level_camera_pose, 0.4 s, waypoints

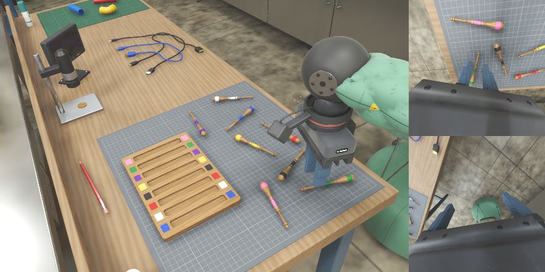R 123 278 1067, 0 100 0, 28 0 96, 110. L 155 458 403, 0 100 0, -19 0 98, 24. Camera 501, -6 66 75, 100 9 0
R531569517500600500528500596110 L539614351500600500481500598024

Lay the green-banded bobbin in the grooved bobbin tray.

R531569517500600500527500596110 L538622350500600500481500598024
